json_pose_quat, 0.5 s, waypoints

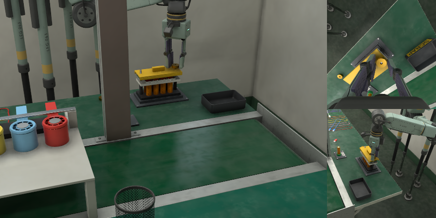R 722 17 127, 0 0 -100, 92 39 0, 31. Camera 1673 -970 633, -64 63 -45, 70 72 1
{"arm": {"position": [0.722, 0.017, 0.127], "rotation": [0.000, -0.554, -0.833, 0.001], "gripper": 0.031}}

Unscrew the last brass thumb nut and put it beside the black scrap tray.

{"arm": {"position": [0.722, 0.017, 0.126], "rotation": [0.000, -0.674, -0.739, 0.001], "gripper": 0.017}}
